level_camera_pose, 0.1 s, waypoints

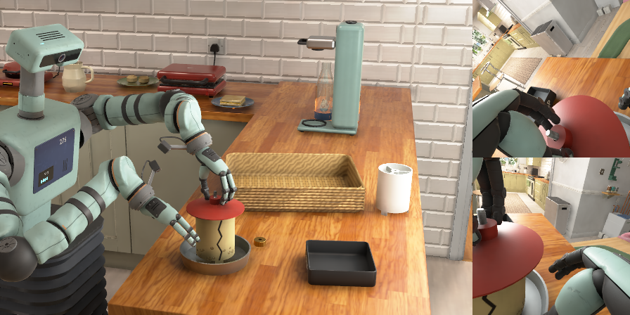R -112 651 1348, 50 80 34, 56 0 -83, 71, tips 13 -2 105, 18 82 106, 4 82 105. L -44 582 1394, 0 100 -1, -86 0 51, 32, tips 13 -17 104, 20 -62 106, 6 -62 105. Base. Camera 743, 0 33 94, 100 -1 0
R472663587550580534556500417071t500500500i500500500m500500500 L489646598500600499414500551032t500500500i500500500m500500500 B500500500

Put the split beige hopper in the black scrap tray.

R472663587550579534556500417072i500501500m500499500 L489646598500600500415500552027t500497500i500505500m500504500 B501500500
